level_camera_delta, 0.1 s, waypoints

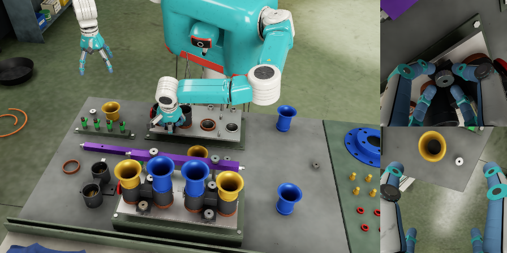R -349 696 1073, -1 100 0, -82 0 58, 126, tips 0 -73 123, 72 0 123, 0 72 123, -72 0 123. L -68 828 882, -1 95 32, -100 1 -5, 35, tips 0 24 123, 24 0 123, 0 -24 123, -23 0 122. Base. Camera 916, 0 69 72, 100 0 0

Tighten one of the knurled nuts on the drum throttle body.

R500500500500501500500t500500500i500500500m500500500r500500500 L499501501500483500490t500496500i496500500m500505500r508500501 B499500500
